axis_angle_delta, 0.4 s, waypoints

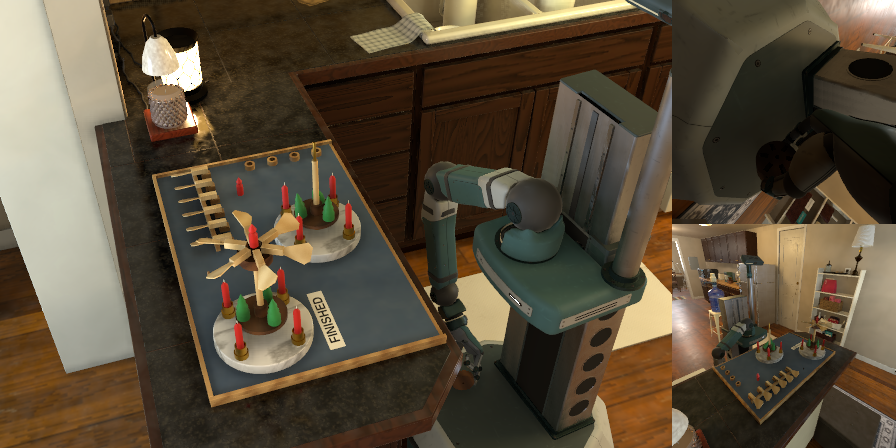R 102 -97 314, 55 65 -52, -83 37 -42, 35, tips 15 12 124, 15 80 125, 6 45 63. Base. Camera 955 994 2008, -31 -70 -65, -91 41 -1

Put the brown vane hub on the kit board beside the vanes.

position: 0.0 0.0 10.1; rotation: 0.87 -0.47 0.14 0.1; gripper: 1.9; thumb: 0.1 2.5 -0.4; index: 0.2 -2.5 -0.5; middle: 0.0 0.0 0.0
base: 0.0 0.0 0.0
